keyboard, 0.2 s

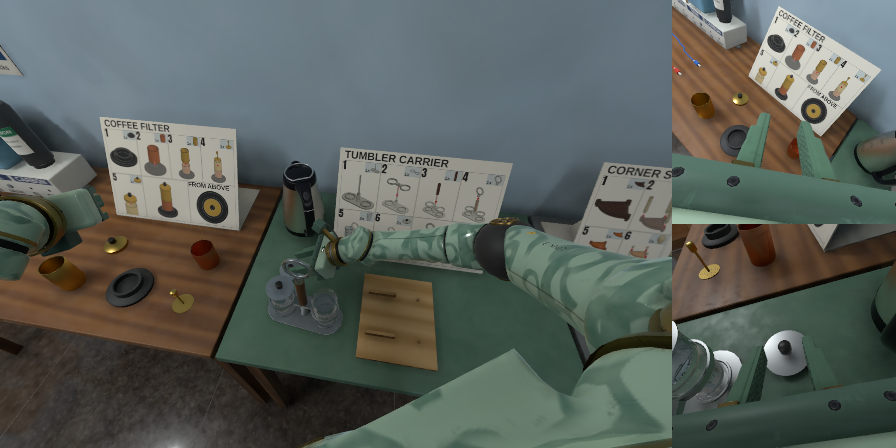R -102 638 424, -80 57 17, 20 0 98, 40. L -401 317 317, -35 54 77, 91 0 42, 31. Base. Camera 1465, 0 75 66, 100 0 0

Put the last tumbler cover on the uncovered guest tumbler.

R> a13 f11 w3
